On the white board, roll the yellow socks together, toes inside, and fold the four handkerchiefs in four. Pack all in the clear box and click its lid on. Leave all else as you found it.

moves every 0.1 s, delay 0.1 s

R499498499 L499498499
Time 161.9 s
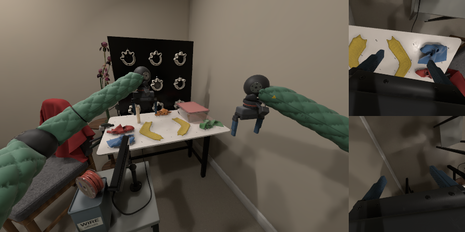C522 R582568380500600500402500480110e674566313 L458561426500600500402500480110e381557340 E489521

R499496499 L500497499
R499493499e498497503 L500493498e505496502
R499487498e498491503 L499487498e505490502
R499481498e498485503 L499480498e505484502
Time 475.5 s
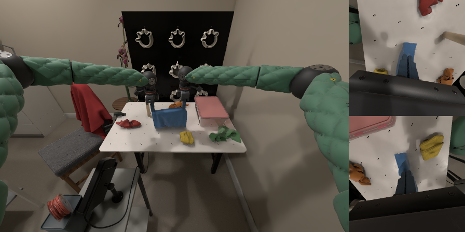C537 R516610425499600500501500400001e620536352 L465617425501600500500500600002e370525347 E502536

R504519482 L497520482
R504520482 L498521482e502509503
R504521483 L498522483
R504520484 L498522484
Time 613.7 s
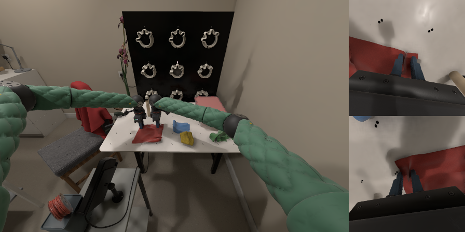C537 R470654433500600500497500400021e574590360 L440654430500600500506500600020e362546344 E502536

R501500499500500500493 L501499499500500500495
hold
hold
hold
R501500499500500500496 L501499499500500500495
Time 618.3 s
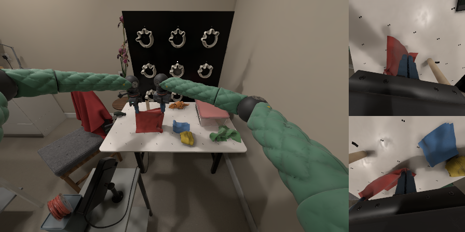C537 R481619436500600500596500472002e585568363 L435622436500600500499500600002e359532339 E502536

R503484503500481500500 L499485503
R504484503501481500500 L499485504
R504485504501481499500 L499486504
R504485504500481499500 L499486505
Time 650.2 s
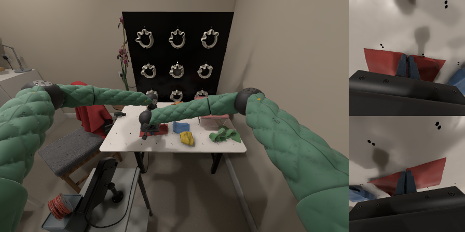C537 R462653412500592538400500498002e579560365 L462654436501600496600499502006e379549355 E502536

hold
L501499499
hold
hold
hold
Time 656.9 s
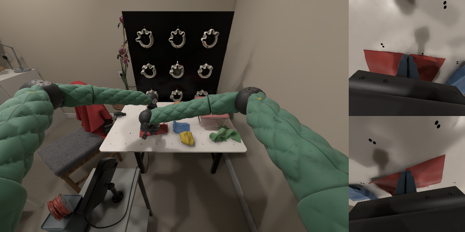C537 R463650411500593538400500498002e580558364 L463652435501600496600499502004e378547353 E502536

R500471496 L500471497
R502471495 L501471496
R505467495 L504467495
R508465493 L508464493
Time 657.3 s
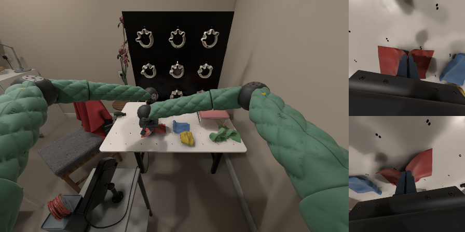C537 R463639410500592538400500498002e583551365 L463640434501600496600499502004e376542352 E502536

R512465490 L512465490e506486502
R516469487 L516469487
R521477483 L521477483
R526484479 L527484479
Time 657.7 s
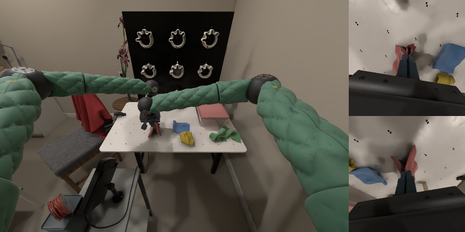C537 R468627406499592538400500498002e590544363 L467628430501600496600499502004e376535352 E502536

R532490476 L532489475
R535491474 L535491473
R536493473 L536493473
R536495475 L536494475
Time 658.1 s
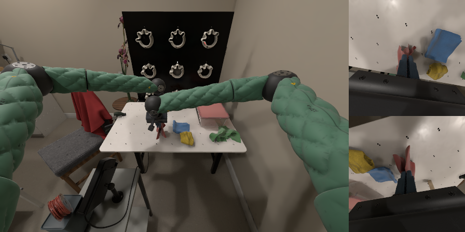C537 R481623396499592538400500498002e604541359 L480624420501600496600500502004e380532354 E502536

R535499479 L535497480e525501512
R534501483 L534500483e526502512
R534503485 L534502485
R531503487 L531502486
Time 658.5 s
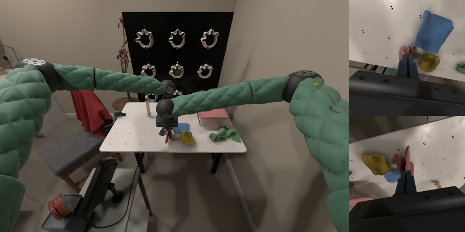C537 R496623388499592538400500498002e617540354 L495624412501600496600500502004e388531357 E502536

R525502489 L526502489
R517501492 L517501492
R509500496 L508500495
hold
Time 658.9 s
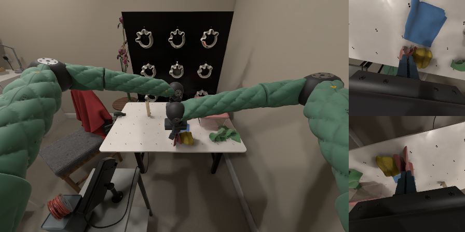C537 R503624385499593538400500498002e624541350 L503625409500600496600500502004e393532360 E502536

L500498499
hold
hold
hold
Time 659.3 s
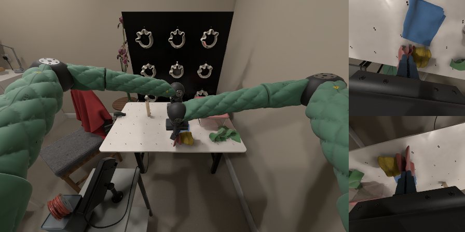C537 R504624385500593538400500498002e625541350 L504625409501600496600499502004e393532360 E502536

R499499498 L499498499
hold
L498499499
L499499499
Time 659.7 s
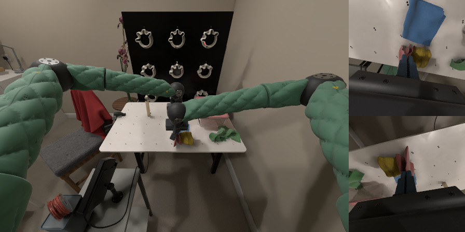C537 R503624385499593538400500498002e624541351 L503625409501600496600499502004e393532360 E502536

hold
hold
hold
hold
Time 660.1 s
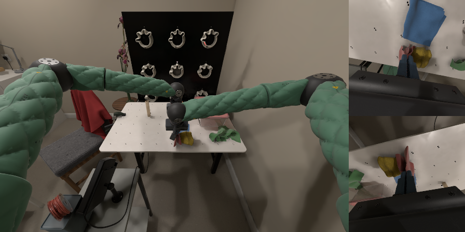C537 R503624385500593538400500498002e624541351 L503625409501600496600499502004e393532360 E502536

hold
hold
R498500499 L499500499
R494508499500500497500 L494508499500500497500
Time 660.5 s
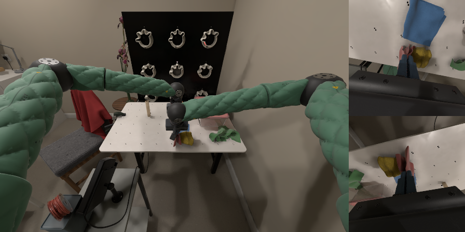C537 R503624385500593538400500498002e624541351 L503625409501600496600499502004e393532360 E502536

R488517499500500494500 L489517499500500494500
R483519499500500493500 L484519499500500493500
R482514499501500494500e469504514 L482515499500500493500
R483509498501500494500 L482510499501500494500
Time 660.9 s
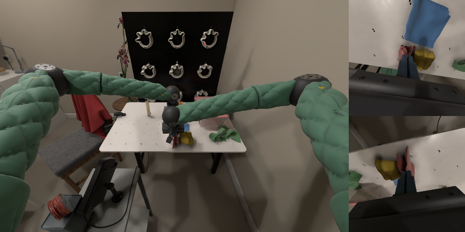C537 R498631385507592538400508498002e614543356 L498632409509599495600491502004e385538357 E502536

R483509498500500494500 L483509498501500494500
R482511498500500493500 L483511498500500494500e481517492
R482513499500500493500 L481513499500500493500e481517491
R481515499500500493500 L481516499500500492500
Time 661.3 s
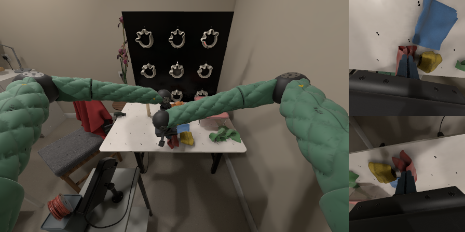C537 R491636385515591538401517498002e600544361 L491636409517599496599483502004e375543352 E502536

R482517499500500493500 L481517499500500492500
R482514499501500493500 L483515500500500493500
R483517498501500493500 L483516499500500493500
R485516498500500493500 L485516498501500493500
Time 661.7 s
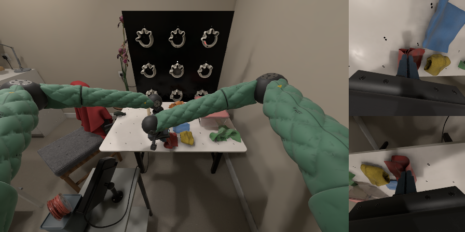C537 R483643385525589539404528498002e586546364 L483643409528596496596472502004e366549347 E502536

R486514498500500493500 L486514499501500493500
R487511499500500493500 L488512498500500493500
R489510499501500493500 L489510499500500493500
R491507499501500494500 L491507499500500494500
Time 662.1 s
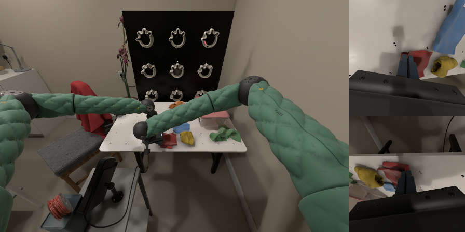C537 R478648385533586538407536498002e574549366 L478649409537593496593463502004e359556342 E502536

R493504499500500495500 L494504499500500494500
R497501499500500497500 L498501499
hold
hold
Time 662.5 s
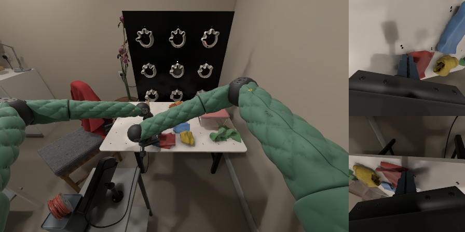C537 R476650385538584539409542499002e569550366 L476651409543590496590457501004e357559339 E502536

R502499499500500500500
hold
hold
hold
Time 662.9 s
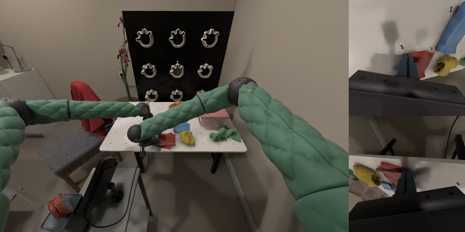C537 R476650385538584539409542499002e569550366 L476651409543590496590457501004e357559339 E502536

R501499499
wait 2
R500498499500500500514 L500497499501500500515
R498496499500500500530 L498496499500500500529
R496494499 L496495499
R494493499 L494493499
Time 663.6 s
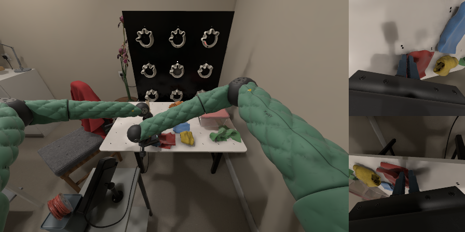C537 R475650385539584539409542499031e568549366 L475650409543590496590457501025e356559339 E502536

R491492499500500501500 L492492498501500501500
R488491499500500502500 L489491498501500502500
R486489499500500503500 L486489498500500503500
R484486498500500503500 L483485500500500503500e496492497
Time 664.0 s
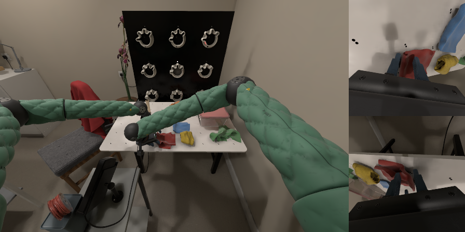C537 R470646385537585538408540498032e566548366 L470647408541591497591459501033e353556336 E502536

R483479495500500506500 L482479503500500506500
R482472491500500509500 L482472506500500509500
R486471490500500511500 L485470508500500511500
R488473490500500511500 L488473508500500511500
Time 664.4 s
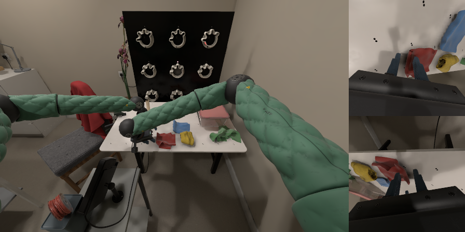C537 R464639382529588538405532498032e567545366 L464639410533594497594467501033e352549336 E502536

R493483494500500507500 L494483504499500507500
hold
L499498499500500501500
hold
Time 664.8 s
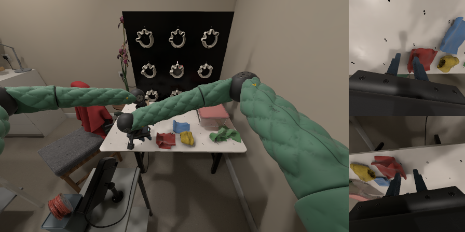C537 R461633381522590538403524498032e569545366 L461634412525597496597475502033e353545337 E502536

L501498499
hold
hold
R502498499 L502498499
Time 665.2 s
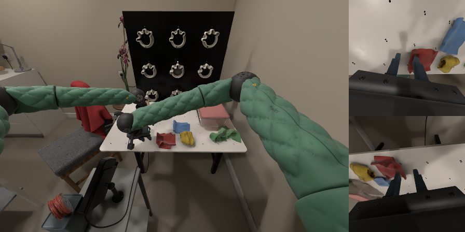C537 R461633381522590538403524498032e569545366 L461634412525597496597475502033e353545337 E502536

L503499499
hold
hold
hold
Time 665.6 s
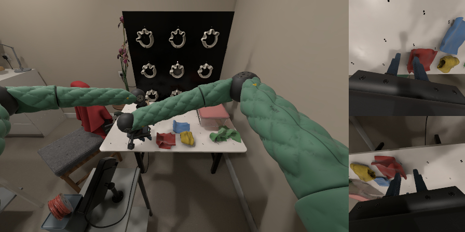C537 R461633381522590538403524498032e569544366 L461634412525597496597475502033e354545337 E502536

R501498498 L497497499499492501500
L493496500499484503503
L487494501498481504500e499494499
L482492502498481504500e498494498
